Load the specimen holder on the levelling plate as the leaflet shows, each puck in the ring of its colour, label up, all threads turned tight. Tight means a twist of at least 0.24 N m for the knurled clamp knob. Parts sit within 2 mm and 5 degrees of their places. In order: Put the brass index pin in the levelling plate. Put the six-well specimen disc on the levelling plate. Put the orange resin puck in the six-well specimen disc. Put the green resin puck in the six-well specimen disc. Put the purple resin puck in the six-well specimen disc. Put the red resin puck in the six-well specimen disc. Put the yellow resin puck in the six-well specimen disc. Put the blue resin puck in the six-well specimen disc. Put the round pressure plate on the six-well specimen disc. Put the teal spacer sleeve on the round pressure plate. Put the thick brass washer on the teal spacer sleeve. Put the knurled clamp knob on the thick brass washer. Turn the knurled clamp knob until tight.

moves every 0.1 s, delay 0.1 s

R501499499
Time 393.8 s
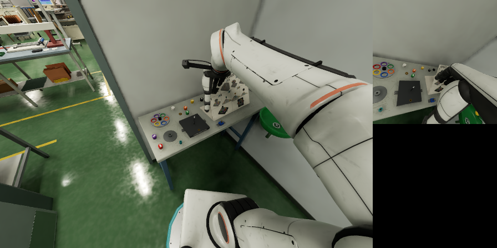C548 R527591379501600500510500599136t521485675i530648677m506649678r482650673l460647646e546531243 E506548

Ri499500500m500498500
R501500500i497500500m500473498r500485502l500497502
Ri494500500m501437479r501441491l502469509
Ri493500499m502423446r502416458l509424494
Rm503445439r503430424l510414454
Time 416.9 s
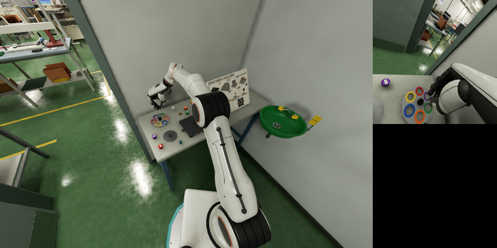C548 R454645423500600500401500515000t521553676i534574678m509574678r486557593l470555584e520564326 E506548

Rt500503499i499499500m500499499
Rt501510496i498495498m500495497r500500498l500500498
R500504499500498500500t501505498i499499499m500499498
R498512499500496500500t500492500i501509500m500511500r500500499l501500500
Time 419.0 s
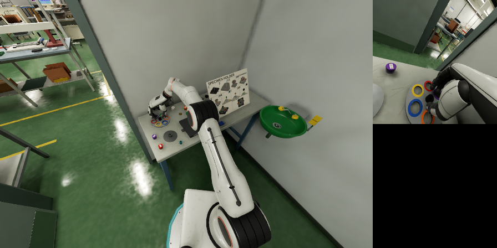C548 R450670423500600500400500500038t521537677i534596678m509596678r486557594l470555585e516579334 E506548

hold
hold
hold
R501499499
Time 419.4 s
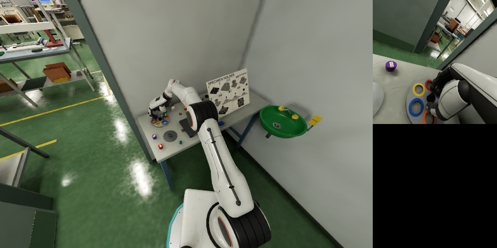C548 R450672423500600500400500500038t521537677i534596678m509596678r486557594l470555585e516579334 E506548

Rt500504500i500496500m500498500
Rt500506500i500494500m500496500
Rt500506500i500494500m500496500
Rt500501500i500494500m500496501
Ri500494500m500496501
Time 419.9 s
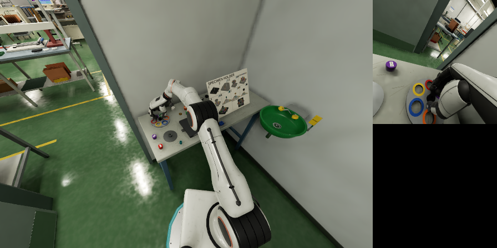C548 R450672423500600500400500500030t522541677i534591678m509592678r486557594l470555585e516579334 E506548

Ri500494500m500495500
Ri500494500m500494500
Ri500494500m500494500
Ri499494500m500494500
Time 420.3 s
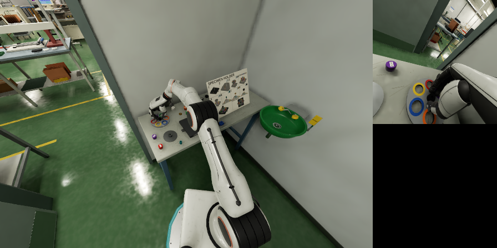C548 R450672423500600500400500500023t521541677i534584678m509587678r486557594l470555585e516579334 E506548

Ri499498500m500494500
Ri499499499m500494499
Rm500494500
Rt500503499i500497499m500499499
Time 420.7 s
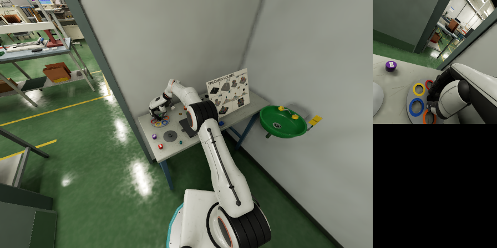C548 R450672423500600500400500500019t521540677i534581679m509579678r486557594l470555585e516579334 E506548

Rt501513497i499493498m500496497r500500498l500500498
Rt501521495i498489497m499493496r500500496l501500496
Rt502522494m499491496r500500496l501501496
Ri498489496r500500496l501501496
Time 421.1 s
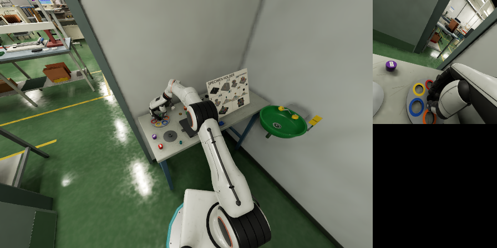C548 R450672423500600500400500500015t521542677i534580678m509578677r486557592l470556583e516579334 E506548

Rt502521494i498488496m500491496r500500496l501501496
Rt502522494r500501496
Rr500501496l500501497
Rt502523493m499490495r500501496l500501497
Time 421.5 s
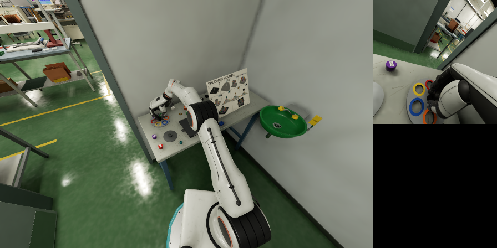C548 R450672423500600500400500500014t521543677i535579678m509577678r486557587l470557578e516580334 E506548

R501497498i497488495r500501496l500501497
R501488498r500501496l500501497
R501476499t502524493i496487495
R501460499t503527491i496486494m499488494r499502498l500501498
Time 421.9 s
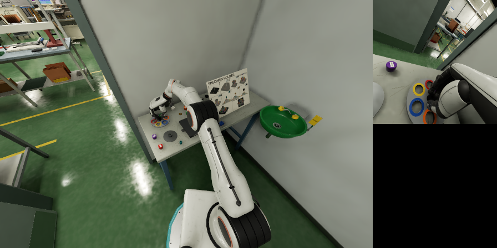C549 R450671423500600500400500500013t521543677i535579678m509577678r486558582l470558574e516579334 E506548

R502450498500502500500t503528491
R506447498500507500500r499502499
R511453497500512500500i496485494
R514470496500515500500
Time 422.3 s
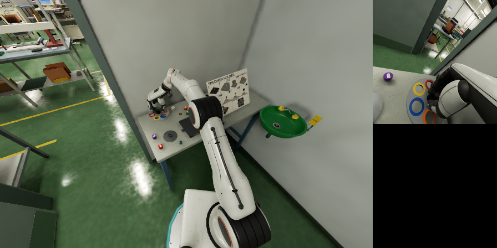C548 R451652423500600501400500505013t521544677i534579678m509577678r486560580l469559572e518570329 E506548

R515486495499517500500
R515495496499519499500
R516496496500519499500
R516497495501518500500
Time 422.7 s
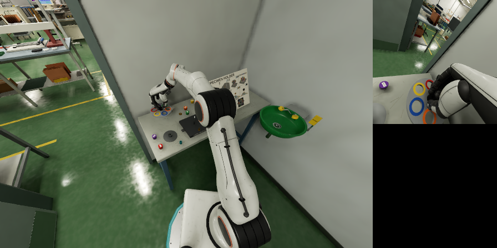C548 R457644422500600500405500531013t521544677i534579678m509577678r486560580l469559572e522558320 E506548

R516498496501518500500
R516497496500518499500
R516497496500519499500
R515497496501519499500
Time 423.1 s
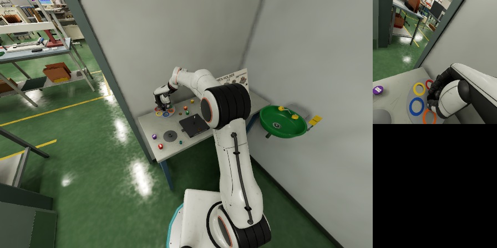C548 R464644420500600500418500557013t521543677i534579678m509577678r486560580l469559572e525549312 E506548

R515497495501518499500
R515497495500518499500
R516497496500518499500
R516498496500518499500
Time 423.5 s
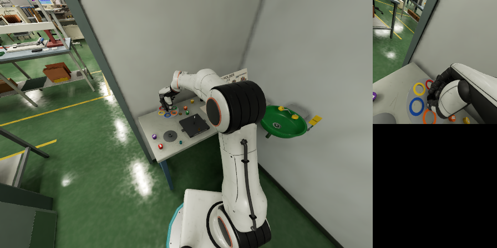C548 R470643419499600500438500578013t521544677i534579678m509577678r486560580l469559572e527543304 E506548

R515498496500519499500
R515497496500519499500
R516497496500518499500
R516497496500518498500
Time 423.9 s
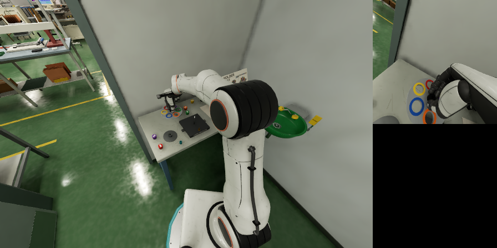C548 R477643418499600500463500593013t521544677i534579678m509577678r486560580l469559572e528540299 E506548

R516497496500519498500
R516497496500519499500
R516498496500518499500
R516497497500519498500
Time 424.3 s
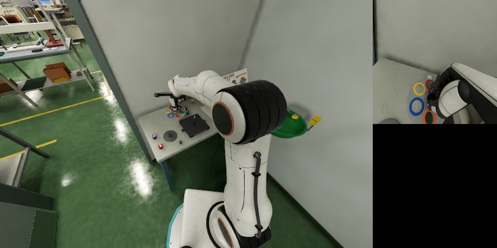C548 R483643416499600500491500600013t521544677i534579678m509577678r486560580l469559572e528538295 E506548

R516498496500519498500
R516498496500519498500
R516498496500519499500
R516497497500518499500
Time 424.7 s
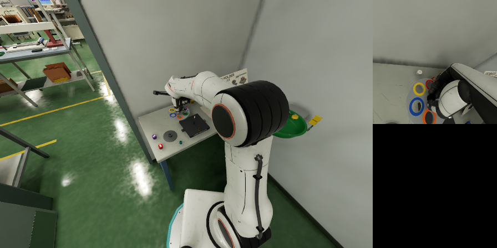C548 R490643415499600500520500598013t521544677i534579678m509577678r486560580l469559572e528538293 E506548

R516498496499518499500
R516498496499519499500
R516498496499519498500
R516498496499519498500
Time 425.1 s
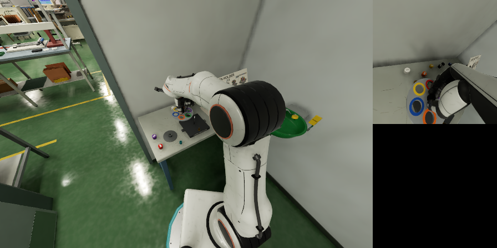C548 R497642413499600501547500588013t521544677i534579678m509577678r486560580l469559572e527538294 E506548

R516497496500519499500
R516498496500519499500
R516497497499519499500
R516498497499519499500
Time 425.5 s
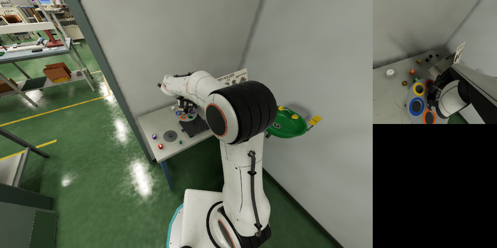C548 R503642412499600501570500571013t521544677i534579678m509577678r486560580l469559572e525540297 E506548

R516498496499519499500
R516498495499519499500
R516497496499518499500
R516498497499518500500
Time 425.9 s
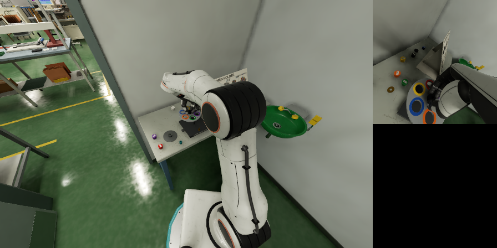C548 R510642410500600501588500548013t521544677i534579678m509577678r486560580l469559572e524542301 E506548

R515498497499518500500
R513499496499516499500
R511500497500513499500
R508503498500509500500
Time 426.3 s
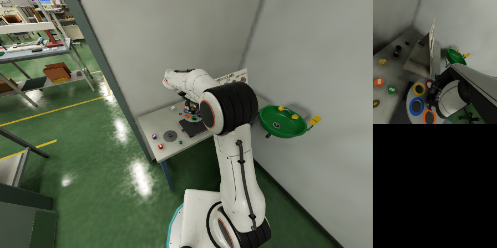C548 R516642409500600500597500523013t521544677i534579678m509577678r486560580l469559572e523545305 E506548

R505504498499505500500
hold
hold
R501498499
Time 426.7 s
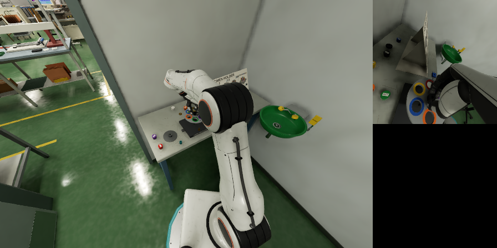C548 R518644409500600500599500514013t521544677i534579678m509577678r486560580l469559572e523547308 E506548

hold
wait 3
R501499498500500499500
R500501498500500498500
R499503498500499498500
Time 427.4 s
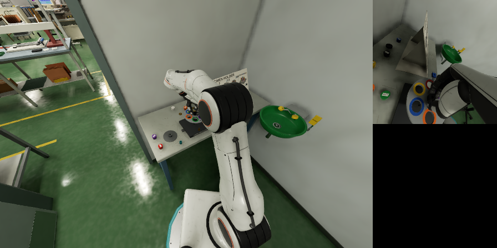C548 R518644409501600500599499514013t521544677i534579678m509577678r486560580l469559572e523547308 E506548

R500504499
R501504499
R501503499
R501503499m499489495r500501499
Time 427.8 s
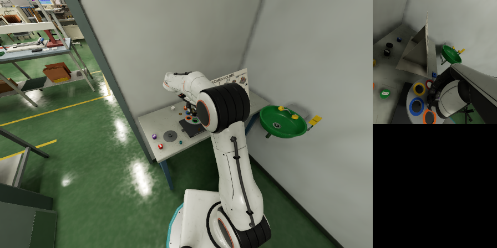C548 R518646409503600500599497515013t521544677i534579678m509577678r486560580l469559572e522548309 E506548

R501503499
R501504499
R501503499
R501503499
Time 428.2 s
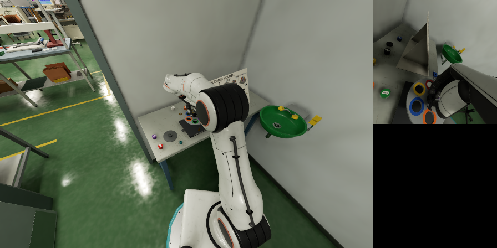C548 R518648409503600500599497515013t521544677i534579678m508577678r486561579l469559572e522548309 E506548

R501502499
R501502499
R501503499
R501498499
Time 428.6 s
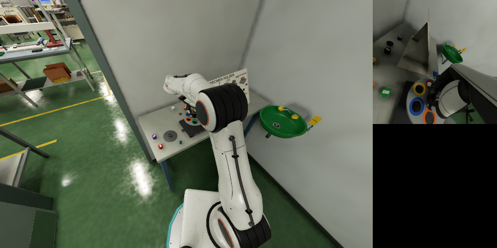C548 R518650409503600500599497515013t521543677i534579678m508577678r486561579l469559572e521548310 E506548

hold
hold
hold
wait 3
R501498498
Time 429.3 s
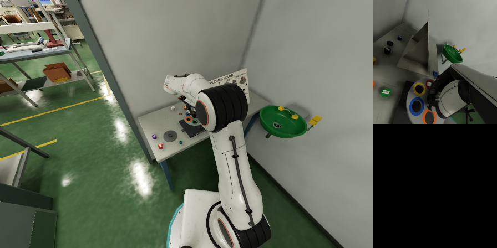C548 R518650409503600500599497515013t521544677i534579678m508577678r486561579l469559572e521548310 E506548

hold
R501499498
R501500498
R500501498
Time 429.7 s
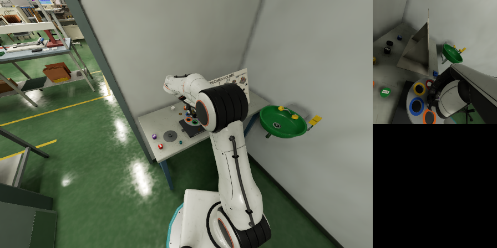C548 R518650408503600500599497515013t521544677i534579678m508577678r486561579l469559572e521548310 E506548

R500502499
R501501499
hold
R501498499
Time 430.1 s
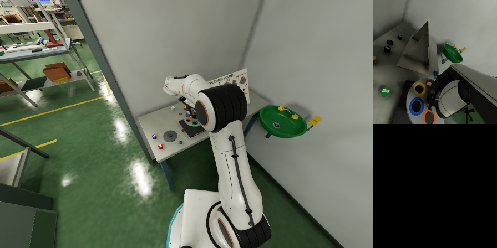C548 R518651408503600500599497515013t521544677i534579678m508577678r486561579l469559572e521549310 E506548

hold
hold
R501502499
R501508499
R501513499t502528490
